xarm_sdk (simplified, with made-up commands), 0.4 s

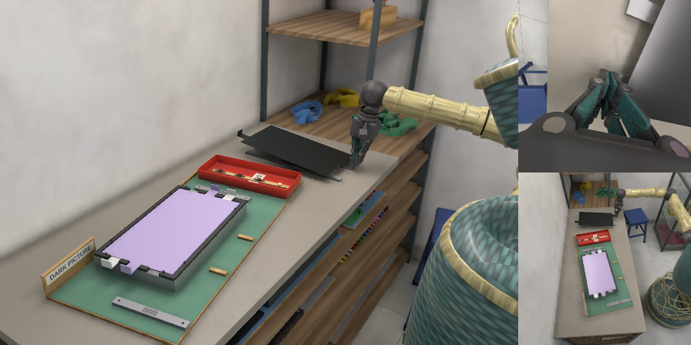R 634 -673 39, 12 1 -99, 99 3 13, 2. Camera 29 712 741, 52 -72 -46, -80 -59 1
arm.set_servo_cartesian([633.8, -672.7, 38.8, 172.8, -0.5, 91.8])
arm.set_gripper_position(13)

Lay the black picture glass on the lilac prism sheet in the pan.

arm.set_servo_cartesian([634.4, -671.7, 41.7, 171.9, -0.5, 91.8])
arm.set_gripper_position(0)
